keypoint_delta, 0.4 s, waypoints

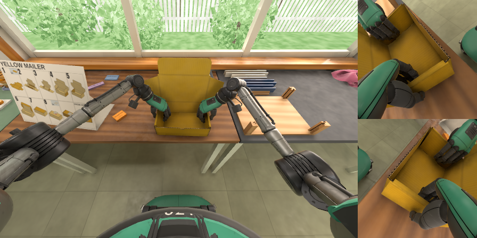R 142 489 376, 11 99 -1, -99 11 2, 9, tips 15 35 124, 21 59 126, 4 59 125, -13 60 122, -27 61 109. L -104 488 388, -16 99 -1, -99 -16 4, 23, tips 15 -37 125, 20 -75 125, 4 -75 126, -13 -74 122, -28 -68 110. Base. Head 0 45. Camera 1301, 0 79 62, 100 0 0

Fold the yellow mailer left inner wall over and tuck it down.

R500500500496500500505499500t500500500i500498499m500499500r500500500l500500500 L498500500526504499481496501t506461476i500525493m500515495r501509499l500498499 B500500500
